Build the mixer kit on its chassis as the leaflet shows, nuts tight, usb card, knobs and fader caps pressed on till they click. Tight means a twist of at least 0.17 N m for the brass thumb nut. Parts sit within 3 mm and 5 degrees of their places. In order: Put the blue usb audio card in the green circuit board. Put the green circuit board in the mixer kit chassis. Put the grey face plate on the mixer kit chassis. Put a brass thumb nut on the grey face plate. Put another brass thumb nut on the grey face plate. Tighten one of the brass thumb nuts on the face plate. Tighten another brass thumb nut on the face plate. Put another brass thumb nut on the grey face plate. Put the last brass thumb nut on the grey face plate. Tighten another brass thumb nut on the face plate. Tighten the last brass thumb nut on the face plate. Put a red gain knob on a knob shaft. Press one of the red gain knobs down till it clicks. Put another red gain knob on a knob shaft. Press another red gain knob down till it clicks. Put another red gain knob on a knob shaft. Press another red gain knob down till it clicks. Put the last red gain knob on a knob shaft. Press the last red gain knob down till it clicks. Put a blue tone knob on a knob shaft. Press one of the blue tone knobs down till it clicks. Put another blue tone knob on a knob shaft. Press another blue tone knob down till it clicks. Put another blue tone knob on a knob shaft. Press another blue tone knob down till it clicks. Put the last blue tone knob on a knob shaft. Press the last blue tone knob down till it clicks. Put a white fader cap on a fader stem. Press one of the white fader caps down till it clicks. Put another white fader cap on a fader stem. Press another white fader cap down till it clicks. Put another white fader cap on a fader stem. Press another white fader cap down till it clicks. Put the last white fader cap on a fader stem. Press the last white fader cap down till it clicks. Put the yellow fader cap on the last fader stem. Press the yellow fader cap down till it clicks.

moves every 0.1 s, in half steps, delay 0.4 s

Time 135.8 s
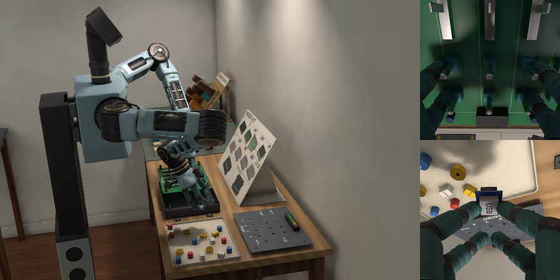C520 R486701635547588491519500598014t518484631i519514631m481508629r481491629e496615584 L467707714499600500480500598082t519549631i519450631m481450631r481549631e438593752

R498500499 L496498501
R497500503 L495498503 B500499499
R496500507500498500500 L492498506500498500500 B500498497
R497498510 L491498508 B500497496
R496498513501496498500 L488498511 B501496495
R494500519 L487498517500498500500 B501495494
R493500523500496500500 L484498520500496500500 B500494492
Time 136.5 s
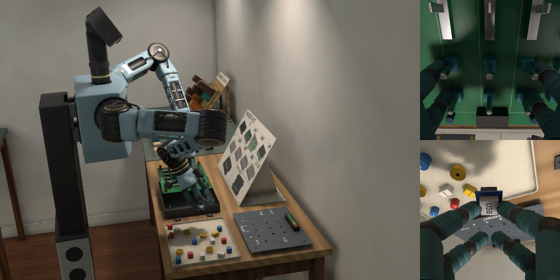C520 R486701635547588491519500598014t518484631i519514631m481509630r481490629e496615584 L467707714499600500480500598082t519549631i519450631m481450631r481549631e438593752

R493500527500496500500 L481498524502494501500 B500493491
R490498528502496501500 L479496525 B501492490
R492498531502494501500 L478498529502496501500 B501491490
R492500533500494500500 L478498531500494500500 B501491489
R491500537500494500500 L475498533500494500500 B501491488
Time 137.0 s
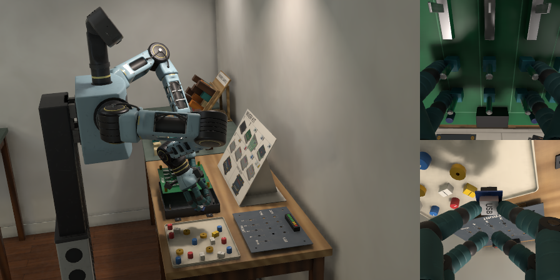C520 R486701635547588491519500598014t518484631i519514631m481509630r481490629e496616584 L467707714499600499480501598082t519549631i519450631m481450631r481549631e438592752

R489500538500494500500 L473498535500494500500 B501490488
R489498541502494500500 L473498537500494500500 B501490488
R490498539502494500500 L472498535502494500500 B501490487
R490498541502494500500 L472498535502494500500 B501489487
R490500541500492500500 L473498535502494500500 B501489487
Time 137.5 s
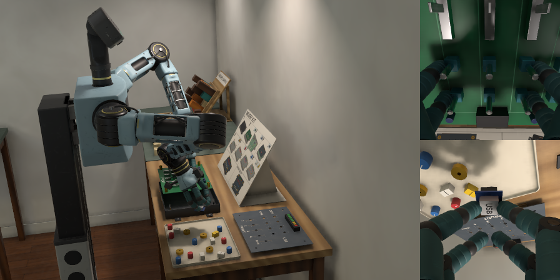C520 R486701634547588490519500598014t518484631i519514631m481509630r481490629e496617582 L468707714499600500480500598082t519549631i519450631m481450631r481549631e438591750

R491500539 L473498536500494500500 B501490487
R489498539500494498500 L473496536500494502500 B500490487
R490498539502494498500 L474498536502494502500 B500490488
R491498535502494500500 L475498533502494500500 B501491489
R491500531502494500500 L476498529502494500500 B501492489
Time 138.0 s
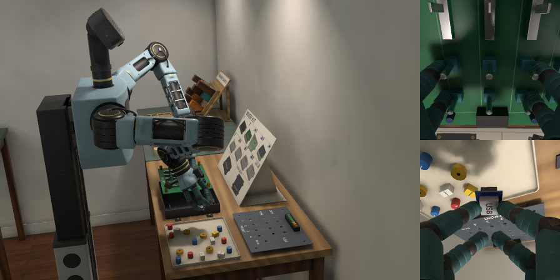C520 R486701635547588491519500598014t518484631i519514631m481509630r481490629e494618580 L468707714500600500481500598082t519549631i519450631m481450631r481549631e437591748

R494500529500494500500 L480498528 B501492490
R492498529 L481498526502496500500 B501493491
R493498525500496500500 L483496522502496500500 B501494492
R492498521502496500500 L484496518500496500500 B500494493
R492500517 L486498515 B500495495
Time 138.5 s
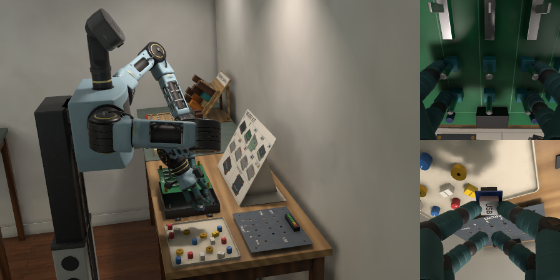C520 R486701635547588491520500598014t518484631i519514631m481509630r481490629e492620579 L468707714499600499480500598082t519549631i519450631m481450631r481549631e435590745

R495500512 L487498511500498500500 B500497496
R497500508500498500500 L491498509 B500498497
R497498506
hold
hold
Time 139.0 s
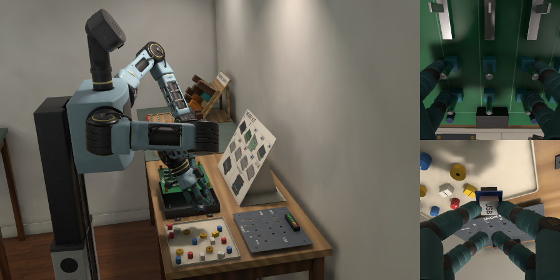C520 R486701635547588491519500598014t518484631i519514631m481509630r481490629e491620578 L468707714499600499481500598082t519548631i519450631m481450631r481549631e434590743

hold
hold
hold
hold
hold
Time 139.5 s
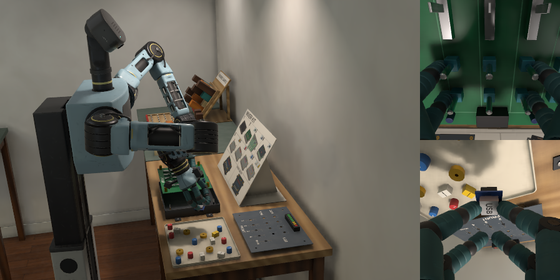C520 R486701636547588491519500598014t518484631i519514631m481509630r481490629e490620578 L467707715499600499480500598082t519549631i519450631m481450631r481549631e434589742

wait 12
L499498488
L502498474
L508500453
L514500433
L517500421
L518500419
L514500435
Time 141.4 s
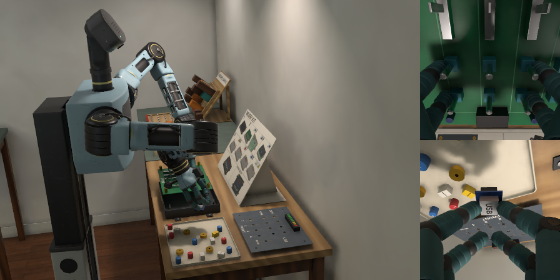C520 R485701636547588491519500598014t518484631i519514631m481509630r481490629e490620578 L468708712499600500481500598082t519549631i519450631m481450631r481549631e435590742

L508500455
L502500476
L499498490
hold
hold
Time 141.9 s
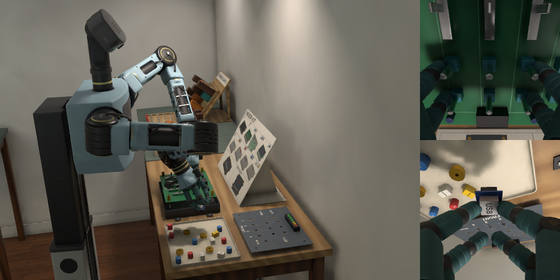C520 R486701635547588491519500598014t518484631i519514631m481509630r481490629e490620578 L472708696499600500480500598082t519548631i519450631m481450631r481549631e446593738

hold
hold
L498502498
L498504500
L498504500500498498500
L500504500
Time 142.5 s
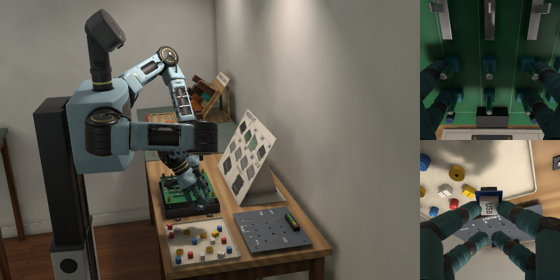C520 R486701635547588491519500598014t518484631i519514631m481509630r481490629e490620578 L472708695499600500481500598082t519549631i519450631m481450631r481549631e448594736

L498506500
L498508498
L496510498
L496510498
L498510498
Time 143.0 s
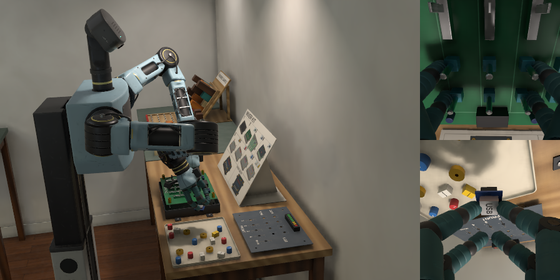C520 R486701635547588491519500598014t518484631i519514631m481509630r481490629e490620578 L472710695500600499480501598082t519549631i519450631m481450631r481549631e449595737

L498512498
L498512498
L498510498
Ri499494498 L498510498e517504486
L498510498e522498482
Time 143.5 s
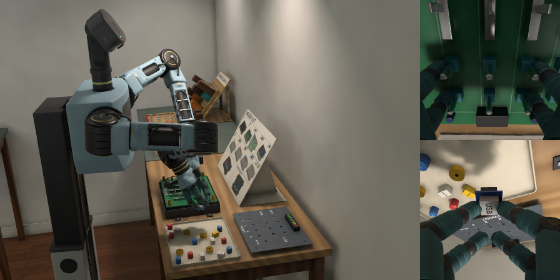C520 R486701635547588491519500598014t518484631i519514631m481509630r481490629e490620578 L472713695500600500480500598082t519549631i519450631m481450631r481549631e450596736

L498510496e524496480
L498510498e526494476
L498512496e533492469
L498512496e538486461
L498510498e536490459
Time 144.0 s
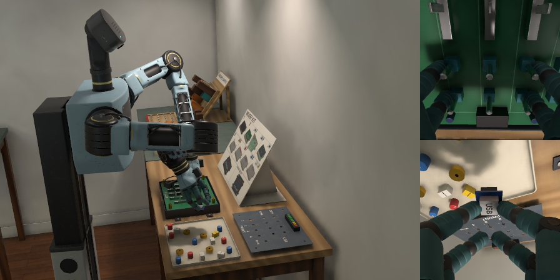C520 R486701635547588491519500598014t518484631i519514631m481509630r481490629e490620578 L472716695500600500480500598082t519549631i519450631m481450631r481549631e453598734

L498506498e527490468
Ri499494498
Ri499494498
Ri499494498
Ri499494498
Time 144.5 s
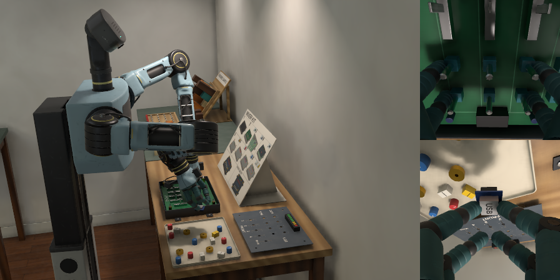C520 R486701636547588491519500598014t518484631i519514631m481509630r481490629e490620578 L472719695500600499480501598082t519549631i519450631m481450631r481549631e460595727

Ri499494498 Lt500480500i500532498m500532498r500470498
Ri499494498 L498500498t500492501i500513501m500513501r500488501
Ri499494498 L498500498500500500500t500501500i500499500m500499500r500501500
Ri499494498 Lt500503500i500497500m500497500r500503500
Ri499494498 Lt500504500i500495500m500495500r500504500
Ri499494498 Lt500508500i500493500m500493500r500507500
Ri499494498 Lt500506500i500495500m500495500
Ri499494498 Lt500503500i500498500m500498500r500504500
Ri499494498 Lr500501500
Ri499494498
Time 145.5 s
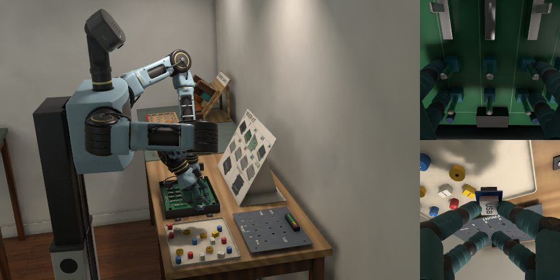C520 R485701635547588491519500598014t518484631i519514631m481509630r481490629e490620578 L472719695500600500480500598089t519552631i519447631m481447631r481552631e462595725

Ri499494498
Ri499494498 L498488498
Ri499494498 L498476498e487484507
Ri499494498 L498454504500494500500e463472527
Ri499494498 L499432512500484500500e438466542
Ri499494498 L501416528502466500500e417454550
Ri498494498 L502408542502446500500e406450543
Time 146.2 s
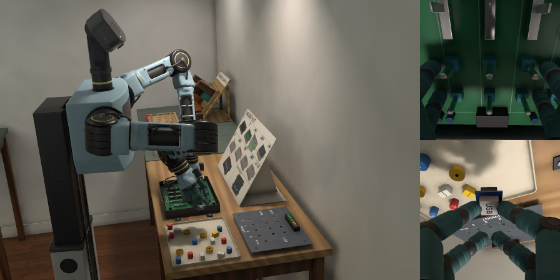C520 R486701635547588491519500598014t518484631i519514631m481509630r481490629e490620578 L472719695500600500480500598099t519558631i519442631m481442631r481557631e462594726

Ri498494498 L503408551500434500500e402450535
Ri498494498 L503412553500432502500e407454523
Ri498494498 L502430542500444502500
Ri498494498 L501452528502460502500
Ri498494498 L501474516502476502500
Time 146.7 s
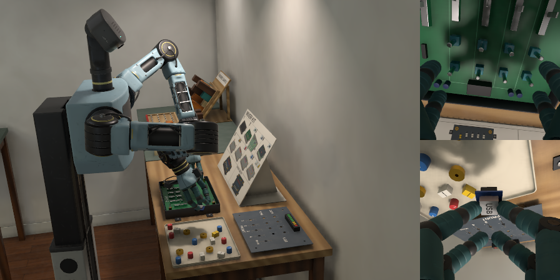C520 R485701636547588491519500598014t518484631i519514631m481509630r481490629e490620578 L473704700501600500462500592099t519558631i519442631m481442631r481557631e447585734

Ri498494498
Ri498494498
Ri498494498
Ri498494498
Ri498494498
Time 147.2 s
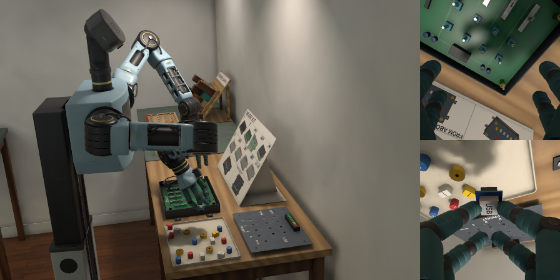C520 R485701635547588491519500598014t518484631i519514631m481509630r481490629e490620578 L474690709500600500429500571099t519558631i519442631m481442631r481557631e431578738

Ri498494498 B503506507
Ri498494498 B509517520
Ri498494498 B516530535
Ri498494498 B521540547
Ri498494498 B524546554
Ri498494498 B524546554
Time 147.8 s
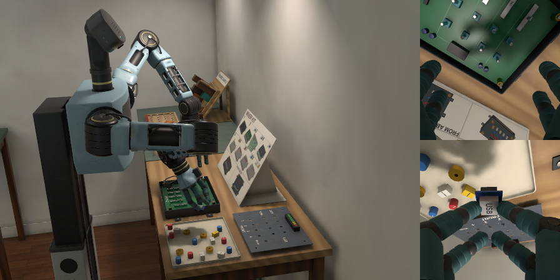C520 R486700636547588492518500598014t518484631i519514631m481509630r481490629e491620579 L473689710499600500428499569099t519558631i519442631m481442631r481557631e430578739

Ri498494498 B521541548
Ri498494498 B516531536
Ri498494498 B509517521
Ri498494498
Ri498494498
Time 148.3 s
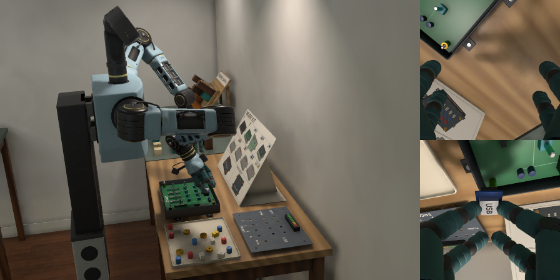C520 R490701675547588499501500600014t518484631i519514631m481509630r481490629e504621618 L465690746499600499417500555099t519558631i519442631m481442631r481557631e417578765

Ri498494498
Ri498494498
Ri498494498
Ri498494498
Ri498494498
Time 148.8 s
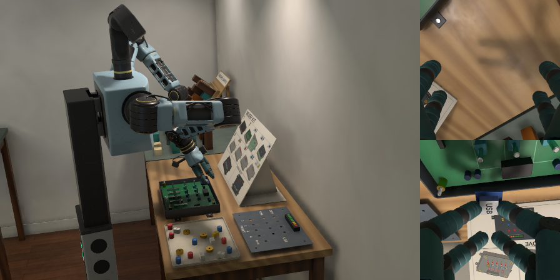C520 R489700689548588503493500600014t518484631i519514631m481509630r481490629e508620634 L459689758500600500413500549099t519558631i519442631m481442631r481557631e411577775

Ri498494498
Ri498494498
Ri498494498
Ri498494498
Ri498494498
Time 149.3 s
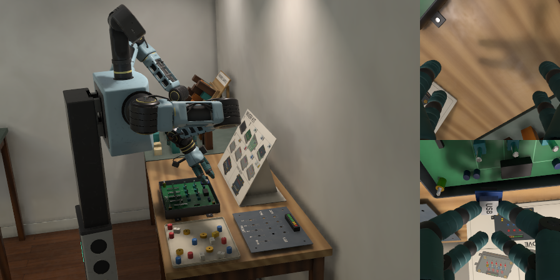C520 R489701690548588503494500600014t518484631i519514631m481509630r481490629e508620635 L459690759499600500413500549099t519558631i519442631m481442631r481557631e410578775

R495504492500498500500i498494498
R487514478500494500500i498494498
R477530458500490500500i498494498
R463550438501484498500i498494498
R458558429500482500500i498494498
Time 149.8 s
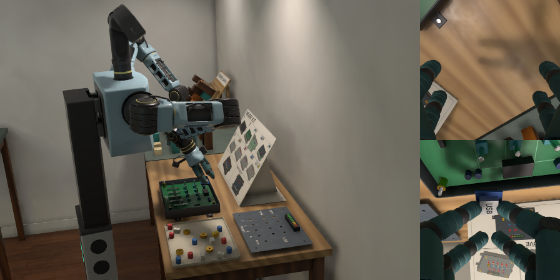C520 R489701690548588503494500600014t518484631i519514631m481509630r481490629e508620635 L459689758499600500413500549099t519558631i519442631m481442631r481557631e410578775

R464550442500484500500i498494498
R478534462i498494498r500501500
R490518481500496500500i498494498r500500501
Ri498494498r500499500
R497500497i498494498
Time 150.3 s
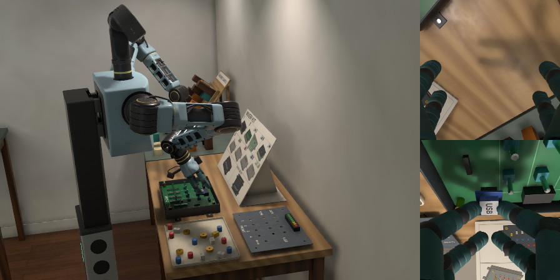C520 R483709680548588508484500599014t518484631i519514631m481509630r481490629e508624633 L459689758499600500413500549099t519558631i519442631m481442631r481557631e410578775

Ri498495498
Ri498495498
R499500497i498494498r500501500
R501502498i498493498
R503504499499500502500i498493498
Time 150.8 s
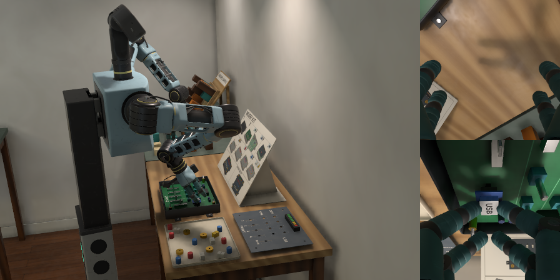C520 R480713676547588509480500598014t518484631i519515631m481509630r481490629e508626632 L459689758499600500413500549099t519558631i519442631m481442631r481557631e410578775

Ri498493498
R501504496i498494498
R499506497i498494498
R499510497i498494498r500499500
R499512497i498495498
R499512497i498494498
R499514497t501505498i498493497m500499499r500501499
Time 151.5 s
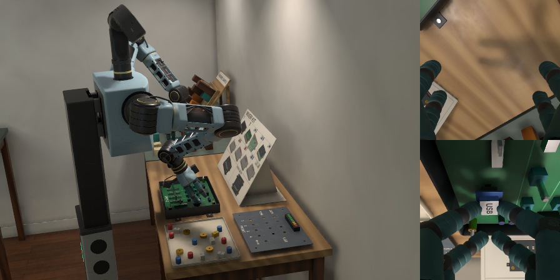C520 R481714676546588509480500598014t518484631i519515631m481509630r481491629e508626632 L459689758499600500413500549099t519558631i519442631m481442631r481557631e410578775

R501516498t501506498i498490497m500496498r500504499
Rt501509497i498487495m500493497r500507497
Rt500512496i498482493m500489495r500512495
R499500497t500515494i498478490m500486493r500514493
Ri498478490
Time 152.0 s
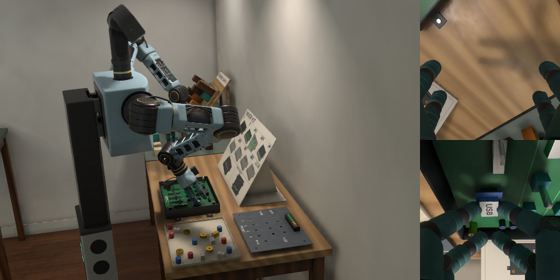C520 R481716675546588509480500598014t518484631i519514631m481509629r481490629e508627633 L459689758500600500413500549099t519558631i519442631m481442631r481557631e410578775

Ri498478490m500487493r500513493
Ri498478490
Ri498478490
Ri498478490
R499500497i498479491m500488494r500512494
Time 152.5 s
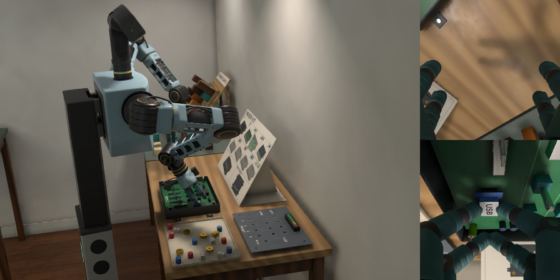C520 R481716675546588509480500598012t518485630i519514630m481505628r481494628e508627633 L459689758499600500413500549099t519558631i519442631m481442631r481557631e410578775

Ri498479491
Ri498479490
Ri498479490
Rt500509497i499486494m500492496r500508496
Rt500502499i500497499m500498499r500502499
Rt500498500i500502500m500502500r500498500
Rt500496500i500504500m500504500r500496500
Rt500493500i500507500m500509501r500491501
Rt500488500i500512500m500515502r500486502
Rt500492500i500511500m500515502r500486502
Rt500497500i500506500m500511502r500489502
Ri500501500m500507501
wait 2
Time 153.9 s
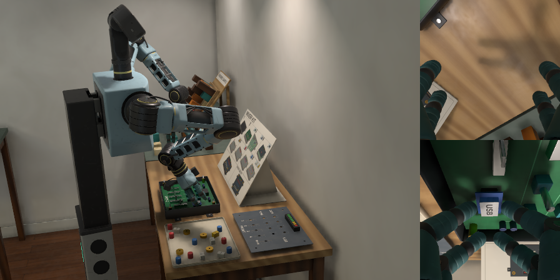C520 R481716675546588509480500598027t518477631i519521631m481514629r481486629e508627633 L459689758499600500413500549099t519558631i519442631m481442631r481557631e410578775

Rr500499500
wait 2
R501496498500502500500
R506482494500506500500
R521468489499512502500
R547454475499526508500
R576452461500542513500i500499500m500499500r500502500
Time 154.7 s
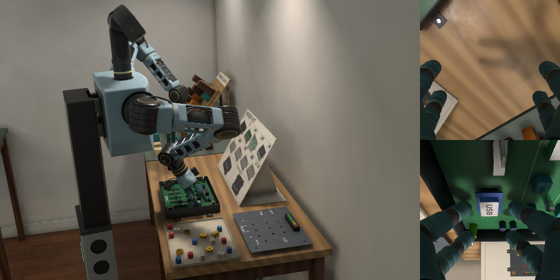C520 R481716675546588509480500598036t518474631i519526631m481526631r481474631e508627633 L459689758499600500413500549099t519558631i519442631m481442631r481557631e410578775

R602466448500556517500t500507498i500488497m500488497r500512497
R619484441501564520500t500502500i500496499m500496499r500504499
R627494437505570521500t500511497i500483495m500484495r500516495
R629496436508570520500t500498502i500504502m500505502r500495502
R630496434508570518500i500506502
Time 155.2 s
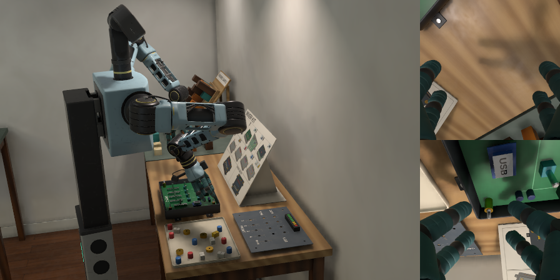C520 R491708671542591500500500600035t518474631i519526631m481525631r481475631e512621625 L459689758499600500413500549099t519558631i519442631m481442631r481557631e410578775

R628498434510570519500t500494502
R629500432513570517500r500495501
R629500432516570514500m500502500
R628498429517570512500
R625498430517568511500
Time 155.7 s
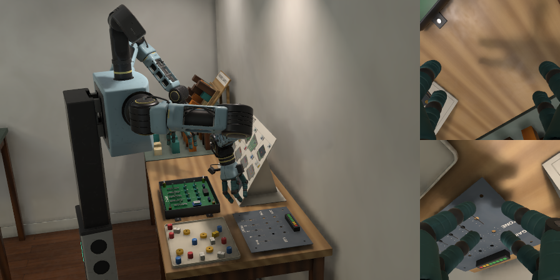C520 R520707656522597486552500585027t518477631i519521631m481521631r481479631e516616600 L459689758499600500413500549099t519558631i519442631m481442631r481557631e410578775

R617498434519566507500
R603498444518558504500
R577498458512544502500
R548498473508526501500
R522500487503512499500
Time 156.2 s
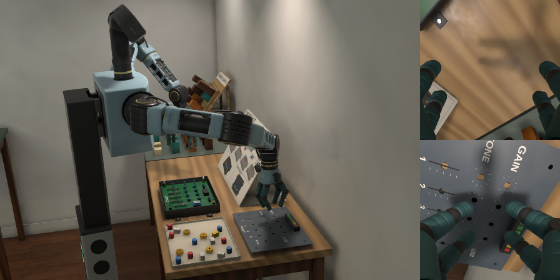C520 R549707641503600492589501545032t518476631i519524631m481524631r481476631e514617586 L459689758499600500413500549099t519558631i519442631m481442631r481557631e410578775

hold
hold
hold
hold
hold
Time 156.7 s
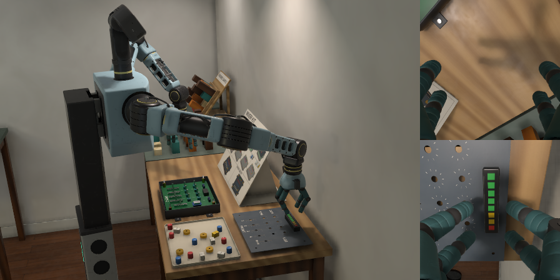C520 R563707634499600499598501519032t518476631i519524631m481524631r481476631e513620585 L459689758499600500413500549099t519558631i519442631m481442631r481557631e410578775

R497498501
hold
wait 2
R496504499
R498512499
R498522499
